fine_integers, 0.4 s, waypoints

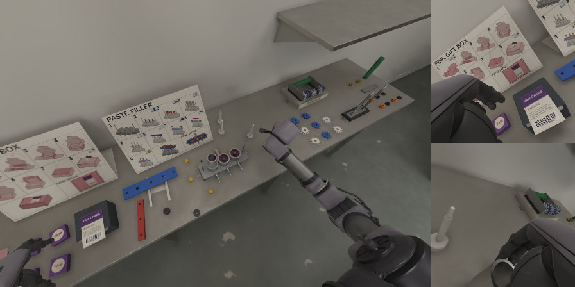R 439 -524 96, 0 0 -100, 55 -84 0, 35, tips 15 20 124, 23 70 125, 5 71 126, -12 41 57, -27 39 53. L 443 359 216, 0 0 -100, -100 0 0, 96, tips 15 12 123, 26 -105 124, 5 -106 125, -16 -106 122, -40 -102 103. Base. Head -34 58. Camera 217 -38 776, 44 -30 -85, -56 -83 0
43929,-52433,9616,30092,9010,-10,3520,1455,2038,12434,2256,7025,12544,500,7091,12557,-1159,4116,5721,-2739,3865,5275,44277,35909,21608,-22212,22213,8,9600,1503,1196,12309,2592,-10542,12444,500,-10618,12530,-1611,-10633,12168,-3972,-10202,10318,0,0,0,-5922,10105

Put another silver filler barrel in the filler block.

43146,-50731,11466,29791,9857,44,2077,1856,5579,11227,2160,5271,12052,500,5278,11862,-1163,4341,5558,-2745,3987,5096,44301,35862,21602,-22211,22215,1,9600,1501,1196,12309,2592,-10541,12444,500,-10618,12530,-1611,-10633,12168,-3972,-10202,10319,1,-4,0,-5920,10105
